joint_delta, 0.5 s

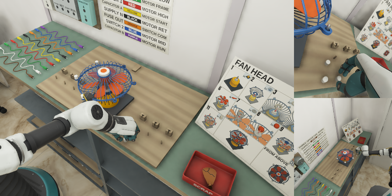R joints -25 65 89 29 -40 62, 350 -625 38, 0 -1 -100, 77 -64 0, 20, tips 15 30 124, 23 64 125, 6 64 125, -10 40 66, -21 39 59. Torso joints 450. Base. Camera -34 -890 731, 62 29 -72, 44 -90 1

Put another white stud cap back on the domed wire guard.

R523468487488493472488t501509498i499497500m501496498r500500497l501500497 B500500500
